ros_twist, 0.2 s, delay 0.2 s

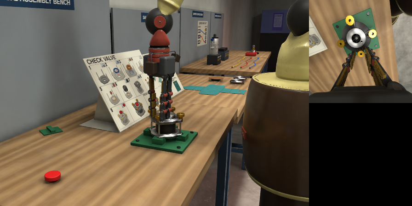R 485 53 116, 0 0 -100, -81 58 0, 34. Base. Camera 424 967 390, 8 -96 -26, -100 -8 0

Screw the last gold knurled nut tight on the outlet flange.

twist: {linear: {x: 0.000, y: -0.001, z: -0.001}, angular: {x: 0.00, y: 0.00, z: 2.07}}
gripper: {position: 0.034}
cmd_vel: {linear: {x: 0.000, y: 0.000}, angular: {z: 0.00}}
